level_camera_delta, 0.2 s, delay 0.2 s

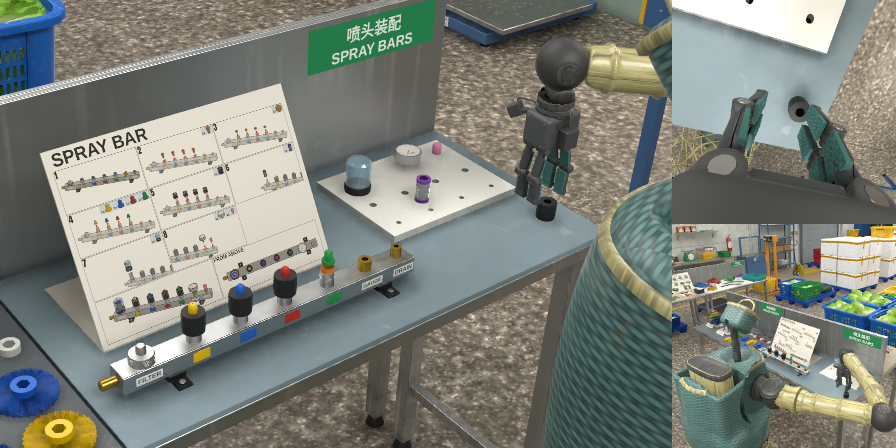R 402 977 1686, -1 100 0, 81 0 59, 52. Base. Camera 1050, 2 54 84, 100 -4 0

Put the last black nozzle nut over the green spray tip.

R520504516501495499500 B500500500
